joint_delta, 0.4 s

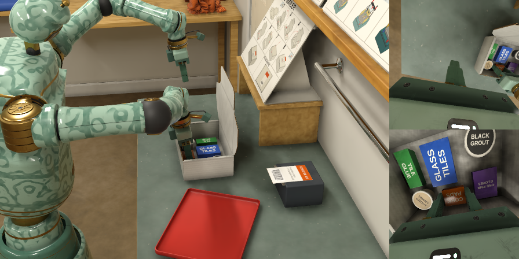R joints 102 4 -109 83 106 -81 105, 527 31 22, 17 2 -99, -1 -100 -2, 48. L joints 131 49 -118 98 128 -90 71, 556 279 183, 15 -1 -99, -1 -100 1, 0. Torso joints 246. Base. Camera 350 -1390 933, 12 86 -50, 99 -15 -3

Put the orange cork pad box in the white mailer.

R500503500502499501499511 L506482503490514493508500 B500500500
